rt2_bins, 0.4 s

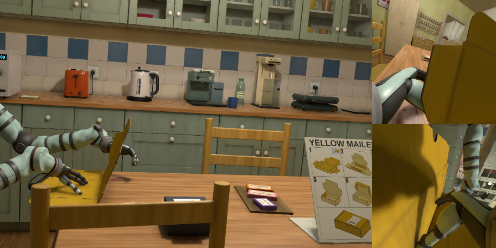R 564 -31 9, 77 2 -63, 1 100 5, 81, tips 9 -14 102, 14 89 103, 4 89 105. L 701 89 79, 15 -89 -42, -99 -16 -2, 53, tips 13 -6 105, 18 -72 105, 3 -73 105. Base. Camera 739 -1514 460, 11 98 -14, 99 -10 8

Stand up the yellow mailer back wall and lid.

0 128 128 128 128 128 128 19 130 130 128 129 123 130 128 128 128 89 121 133 147 132 80 73 129 128 128 128 128 128 128 128 128 128 128 128
